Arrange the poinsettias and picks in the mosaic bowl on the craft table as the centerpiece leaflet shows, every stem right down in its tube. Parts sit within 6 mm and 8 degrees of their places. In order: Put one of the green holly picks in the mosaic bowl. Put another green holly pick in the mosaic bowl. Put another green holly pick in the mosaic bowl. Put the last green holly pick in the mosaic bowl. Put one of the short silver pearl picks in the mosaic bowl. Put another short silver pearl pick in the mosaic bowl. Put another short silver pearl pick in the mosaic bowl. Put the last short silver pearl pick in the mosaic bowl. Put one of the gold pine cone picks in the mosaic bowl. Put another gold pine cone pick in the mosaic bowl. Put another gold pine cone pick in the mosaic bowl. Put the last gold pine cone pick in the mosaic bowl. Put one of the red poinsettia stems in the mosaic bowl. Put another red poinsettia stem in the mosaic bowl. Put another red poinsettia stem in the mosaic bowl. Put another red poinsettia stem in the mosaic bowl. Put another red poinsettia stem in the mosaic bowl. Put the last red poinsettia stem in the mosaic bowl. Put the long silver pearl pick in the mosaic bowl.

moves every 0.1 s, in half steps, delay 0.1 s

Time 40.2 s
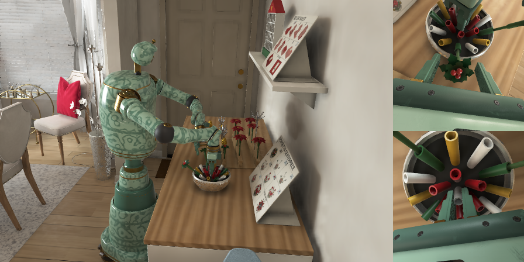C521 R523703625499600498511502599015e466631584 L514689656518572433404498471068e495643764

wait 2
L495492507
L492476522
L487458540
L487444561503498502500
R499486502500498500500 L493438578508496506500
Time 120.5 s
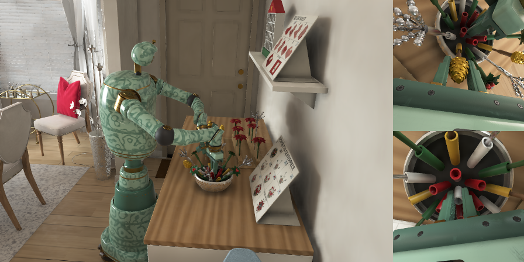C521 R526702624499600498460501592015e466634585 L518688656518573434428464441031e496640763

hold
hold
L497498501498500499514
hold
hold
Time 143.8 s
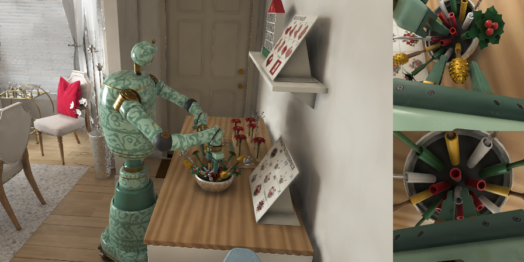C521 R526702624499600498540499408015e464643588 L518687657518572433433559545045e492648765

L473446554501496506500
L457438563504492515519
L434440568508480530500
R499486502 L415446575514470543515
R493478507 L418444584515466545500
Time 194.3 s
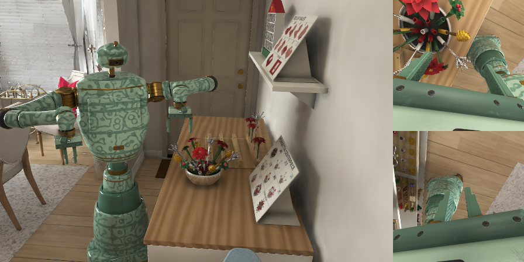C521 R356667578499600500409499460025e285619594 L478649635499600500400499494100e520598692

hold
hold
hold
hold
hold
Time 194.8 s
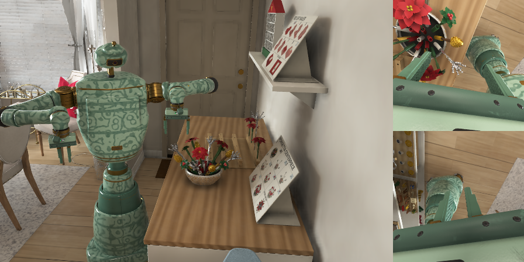C521 R353667578499600500407499462025e283619595 L477649632499600500400499497100e520598689

L503500502499498502500
L521502512495486507500
L543506522493474514500
L567510534491458523500
L584512543491448530500
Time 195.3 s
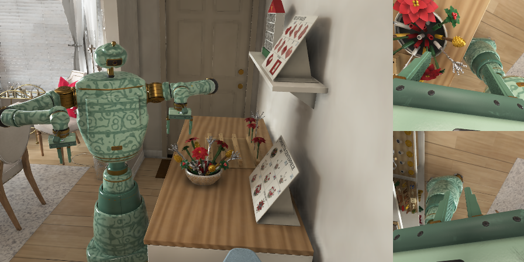C521 R353667578499600500407499462025e283619595 L483650635492600496402491484100e521605704

L594512547493442532500
L599514551497440532500
L605516553503438531500
L608516555508440530500e474534555
L610516556512440525500e483522532
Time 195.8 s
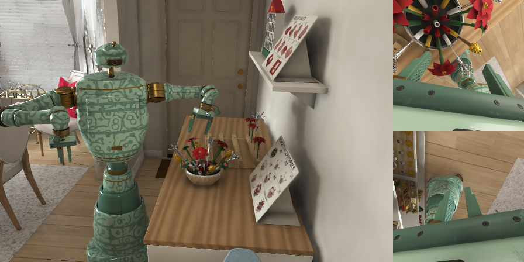C521 R353667578499600500407499462025e283619595 L508654647469593482430465437100e514619727

L614516557517440521500e490510518
L614518557521442515500
L616518558525442510500
L620520558528442502500
L620520558529444493500e513486475
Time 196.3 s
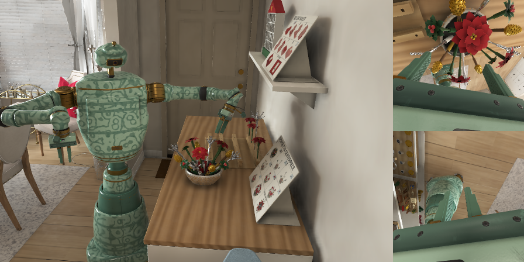C521 R353667578499600500407499462025e283619595 L538659662464591480479471407100e514618728

L623520558531444483500e516488470
L623520558533446474500e514488469
L618520557533448467500
L613516554531452458500
L607512549530458453500
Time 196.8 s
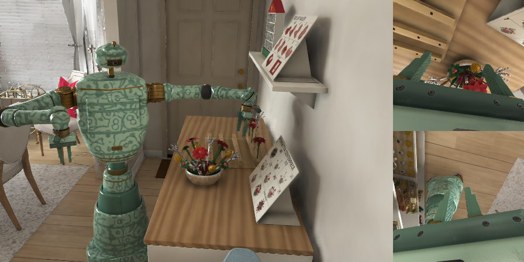C521 R353667578499600500407499462025e283619595 L570665677489599494525497403100e517615721

L596510544527464450500
L575506532521474456500
L554502520514482466500
L530500509508490478500
hold
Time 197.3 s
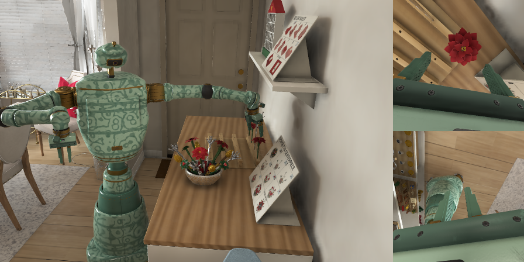C521 R353667578499600500407499462025e283619595 L590667687523596513550500413100e518614719

hold
hold
hold
hold
hold
L499500497
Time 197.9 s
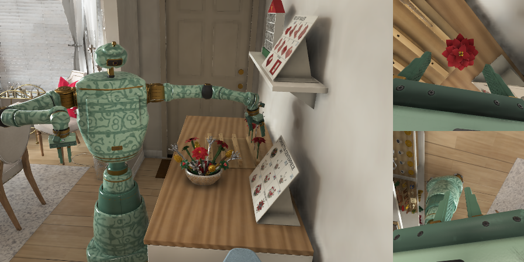C521 R353667578499600500407499462025e283619595 L591667686525596514550500413100e518614720

hold
hold
hold
L511512505
L525528510
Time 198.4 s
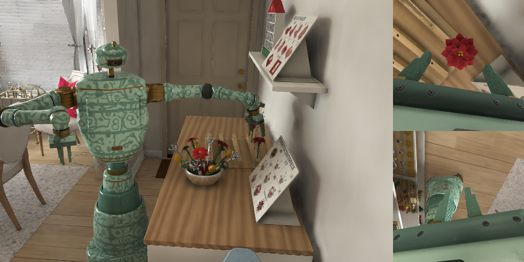C521 R353667578499600500407499462025e283619595 L591668686525596514550500413100e518614719

L528546512502502501500
L523556509
L513550506
L505538503
L501522503
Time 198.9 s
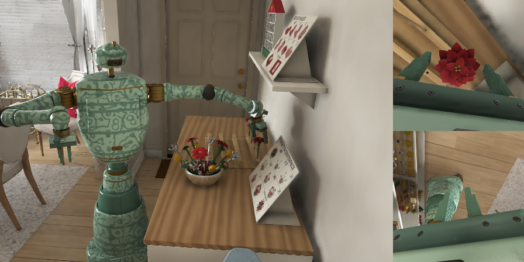C521 R353667578499600500407499462025e283619595 L596681688524596515550501413100e520614712

hold
hold
L500498500498500499481
hold
L500500500500500500500
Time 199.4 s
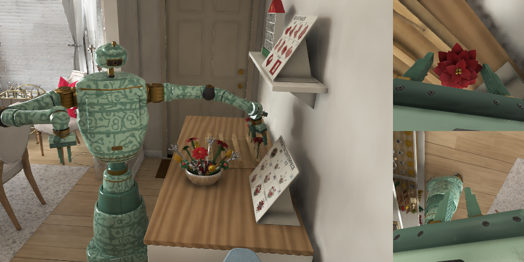C521 R353667578499600500407499462025e283619595 L596682688525596514549500413084e520614712

hold
hold
L500500500500500500496
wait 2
L500480500
L500458500
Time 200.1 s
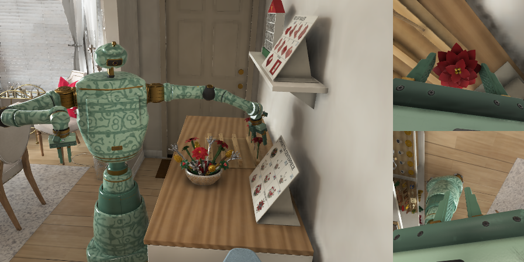C521 R353667578499600500407499462025e283619595 L596681688524596514549500413084e520614712

L498446499
L498442499500500500500
L498430499
L496418492501502503500
L481418465504512505500
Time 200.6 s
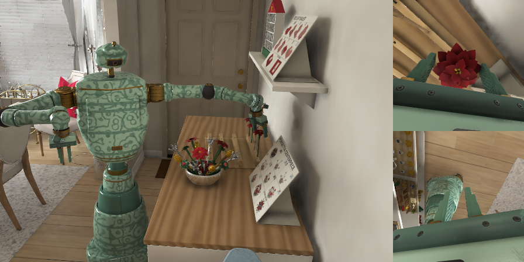C521 R353667578499600500407499462025e283619595 L596665688524596514549500413084e519612714

L467426431506522509500
L455438406508532513500
L449452394507538515500e508474450
Re499496502 L444460391507540515500e506470449
L440460393507540515500e504468437
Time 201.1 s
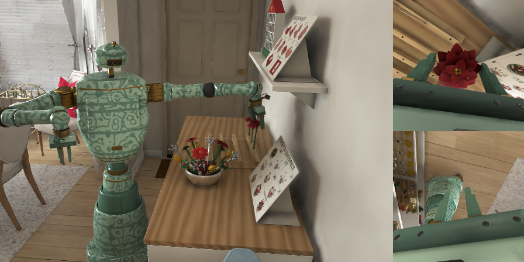C521 R353667578499600500407499462025e283618595 L586648667520597513525508403084e521606704

L437460391506542516500e501468435
L437464391505544518500e499470431
L431466392504546519500
L426470396502548521500
L422474398501552523500
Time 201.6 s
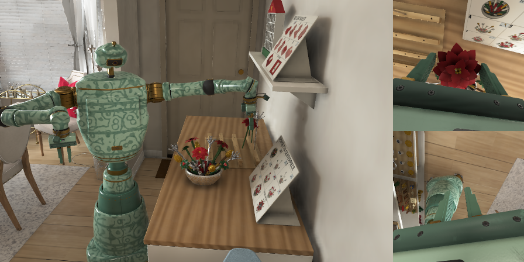C521 R353667578499600500407499462025e283619595 L569639639510599512484514402084e520599686

L418480400500554524500
L414494409500552524500
L415508422497548522500
L426534449496538519500
L438556477495526514500
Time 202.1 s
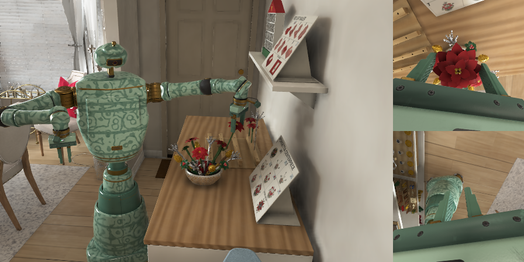C521 R353667578499600500407499462025e283619595 L548637616495599511439506421084e517598672

L457568502497512508500
L470568516
L478560521499500502500
L483548517
L490528510
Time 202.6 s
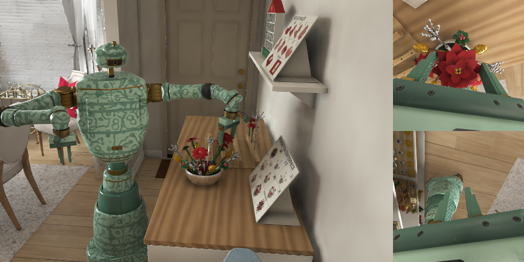C521 R353667578499600500407499462025e283619595 L538654618491599510432502426084e520605680

hold
hold
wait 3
L501498503
hold
hold
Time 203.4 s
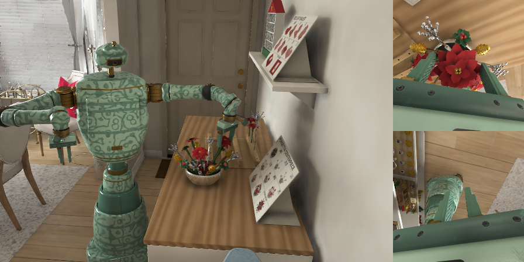C521 R353667578499600500407499462025e283619595 L537656619491599510433502426084e520606681

hold
L498500503
L495504504
L495508504
L495510504
L492508504
L492508504502500501500
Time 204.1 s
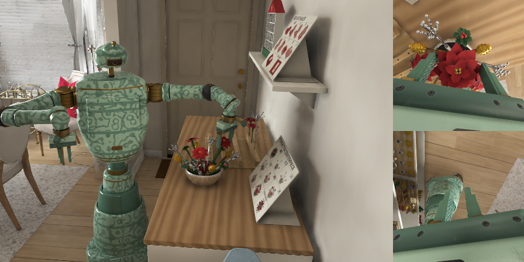C521 R353667578499600500407499462025e283619595 L536658619491599510433502426084e520606683

L492508504
L492508504
L494508505501502498500
L494508505
L495510504
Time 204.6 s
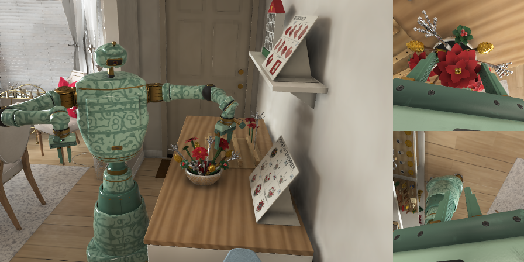C521 R353667578499600500407499462025e283619595 L534660620491599512432503427084e521607684

L495510504
L495510504
L497508505
L497508505
L495510504
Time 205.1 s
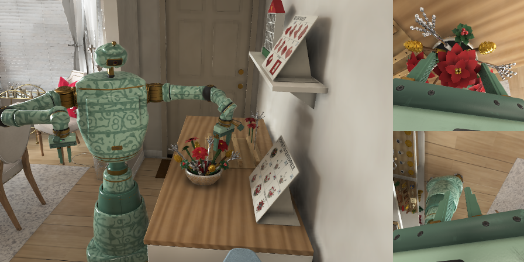C521 R353667578499600500407499462025e283619595 L533663621491599512432503427084e521608685

L495510504
L497510505
L498510503
L497510505
L497510505
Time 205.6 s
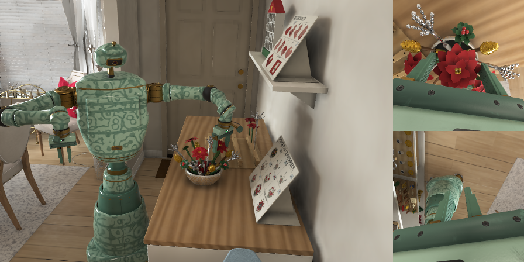C521 R353667578499600500407499462025e283619595 L532666622491599511432502426084e521609686

L497510505
L497510505
L497508505
L497508505
L497510505
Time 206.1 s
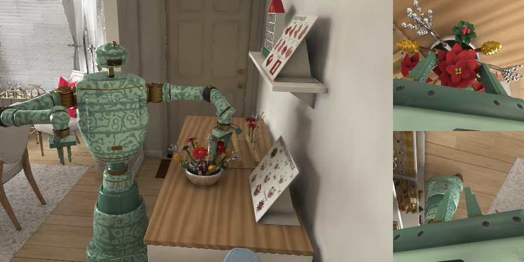C521 R353667578499600500407499462025e283619595 L531669623491599511432502426084e521610687

L495510504
L495510504
L497510505
L497510505
L497510505
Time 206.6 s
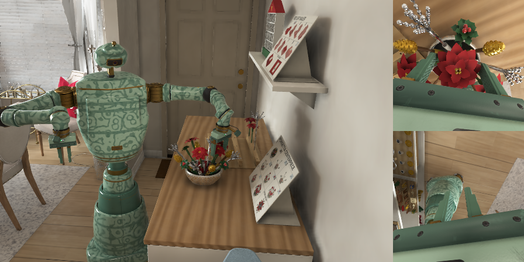C521 R353667578499600500407499462025e283619595 L530672624491599511432502426084e521611688

L497510505
L500500500
hold
hold
hold
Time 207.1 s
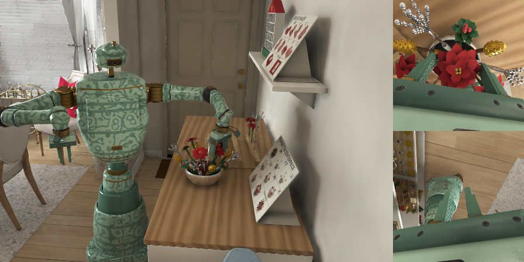C521 R353667578499600500407499462025e283619595 L530672624491599512432503426084e521611688

hold
hold
L499500502500500500510
L499500502500500500507
hold
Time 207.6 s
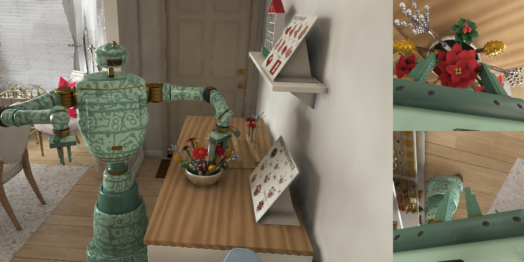C521 R353667578499600500407499462025e283619595 L530672624491599512432503426094e521611688

L500498500
hold
hold
L501492498
L508470491
L516444484
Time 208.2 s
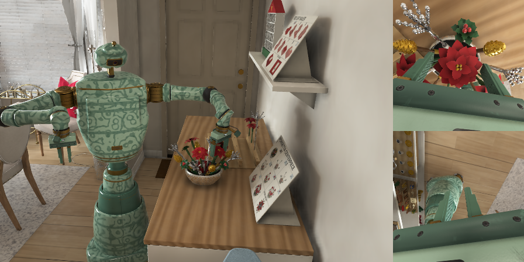C521 R353667578499600500407499462025e283619595 L531670623491599512432503426091e521610687

L521422480
L520406482502500501506
L512394486
L506400495500500500507
L500438500
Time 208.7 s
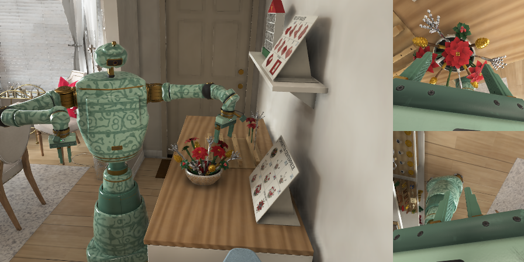C521 R353667578499600500407499462025e283619595 L535646619491599511432502427100e520602681

L499476502
hold
hold
L499498502
L499498502
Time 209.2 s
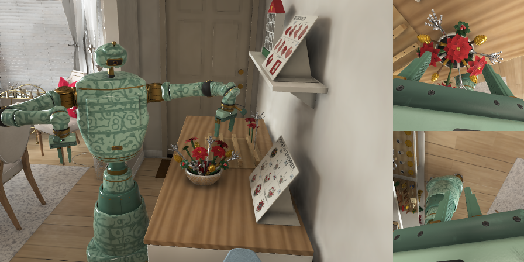C521 R353667578499600500407499462025e283619595 L535643619491599512432502427100e519601681

B499501501
B492504503
B481508508
B470513513
B461517516
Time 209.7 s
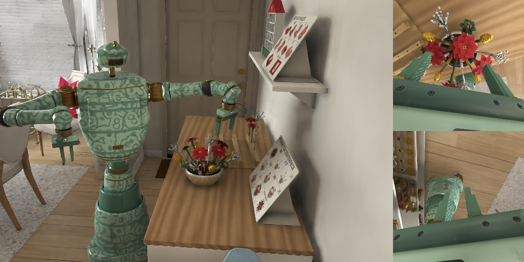C521 R356668585499600501408500460025e286619601 L537643630491599512434503425100e520601691

B456519518
B456520519
B459518518
B465515514
B475511510
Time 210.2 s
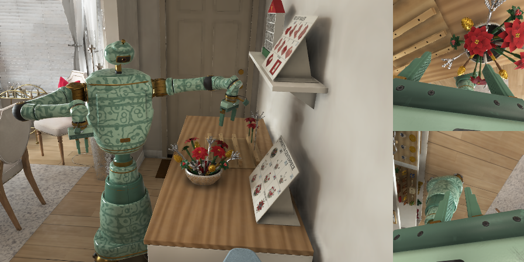C521 R365667608499600500411499455025e294619618 L543643664490599511438502421100e522601724

B487506506
B492504504
B488507505
B478513509
B469518513
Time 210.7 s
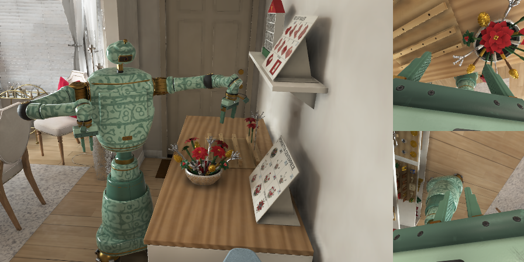C521 R368668615499600501412500452025e297619626 L545643675490599511440503420100e523601736

B463521516
B460522518
B460522517
B463521516
B470518513
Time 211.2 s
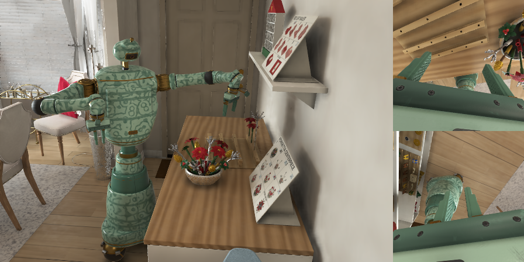C521 R377667638499600500415499447025e306619643 L550643710489599510445502416100e524601767

B478513510
B488507505
hold
hold
hold
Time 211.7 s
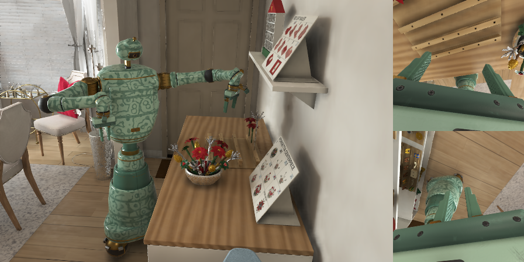C521 R380668645499600500416499446025e308619649 L551643719489599510447502415100e525601777

hold
hold
hold
hold
hold
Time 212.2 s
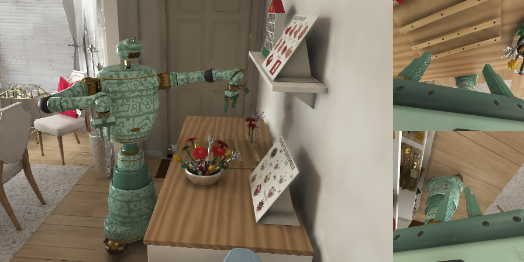C521 R380667645499600500416499446025e308619649 L551643719489599510447502415100e525601777

hold
L510508524499506504500
L525518549498514511500
L542528577494522515500
L552534597493524517500
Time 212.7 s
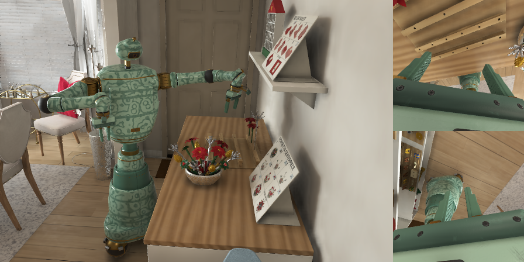C521 R380667645499600500416499446025e308619649 L556646728483598509439497421100e525603781

L559538609491524513500
L560540607490522508500
L562540608488520499500
L564542607487514491500
L567542607484508481500
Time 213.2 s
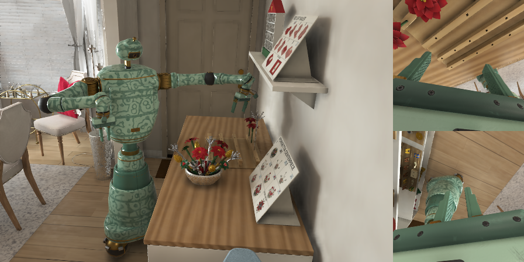C521 R380667645499600500416499446025e308619649 L573657756479598502426486434100e523609793

L570542606483504471500
L572538603480496459500
L571534595477488452500
L555522572479486456500
L539514546482488466500
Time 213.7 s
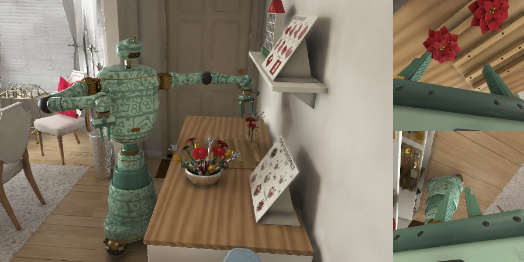C521 R380667645499600500416499446025e308619649 L590666780511598484427497432100e516611813

L520506521489494480500
hold
L501498498
hold
L501502498498500499500
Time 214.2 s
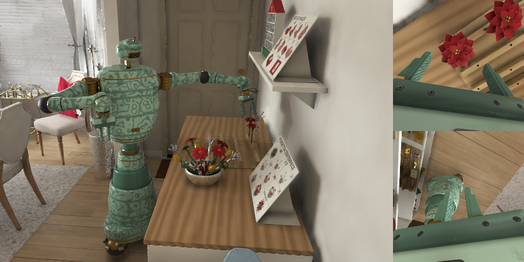C521 R380667645499600500416499446025e308619649 L592667783519596480428500430100e514611818

L510514492
L519528486498498499500
L521544483
L516556487
L510552492
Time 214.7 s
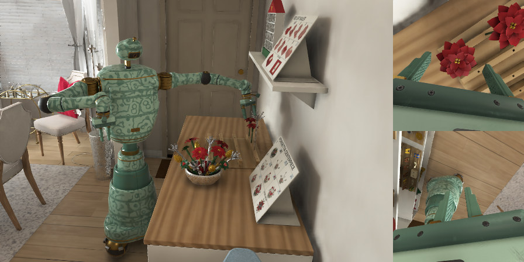C521 R380667645499600500416499446025e308619649 L596676779520596479429499430100e517613812

L503540499500500500500
L501520503
hold
hold
L500498500500500500481
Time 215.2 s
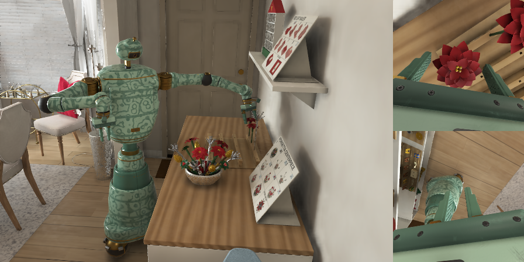C521 R380667645499600500416499446025e308619649 L597682779520596479429499430100e518613809

hold
hold
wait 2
L498500499500500500495
hold
L499500502
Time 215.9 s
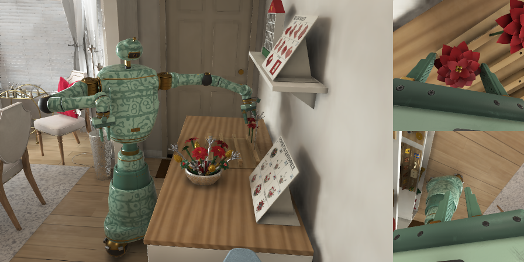C521 R380667645499600500416499446025e308619649 L597682779520596479429499430084e518613809

hold
L499496502
L498480499
L498460499
L498446499
